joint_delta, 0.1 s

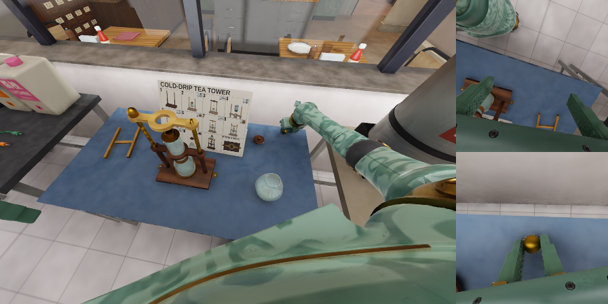R joints 40 42 -32 53 65 -63 28, 568 -500 21, 37 -9 -93, -24 -97 0, 25. L joints 106 80 -78 136 152 -129 -99, 317 324 373, 1 1 -100, 39 92 1, 110. Torso joints 332. Base. Camera 136 -23 636, 53 -18 -83, -33 -95 0

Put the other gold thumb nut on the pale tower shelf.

R494519504543511470524475 L500501500501500500500501 B500500500
